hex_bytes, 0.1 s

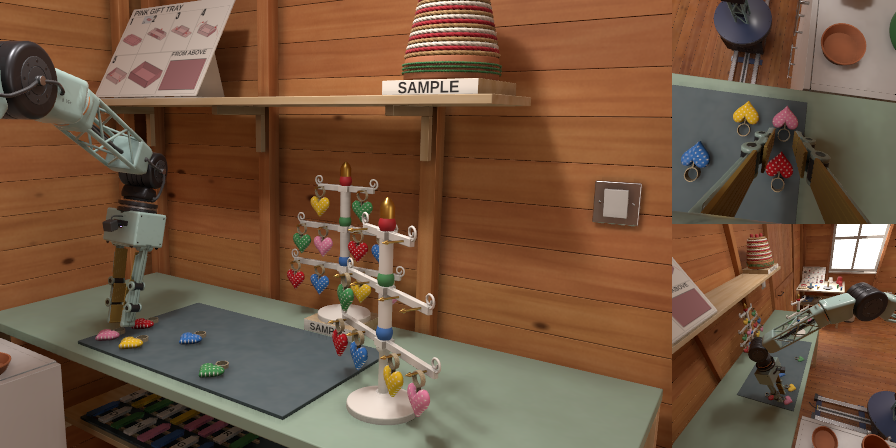R -490 454 1360, -13 97 -18, -81 0 58, 36. Base. Camera 510, 0 17 99, 100 -1 0

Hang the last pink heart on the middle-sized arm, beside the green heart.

7F780582A800800800CB1800800800
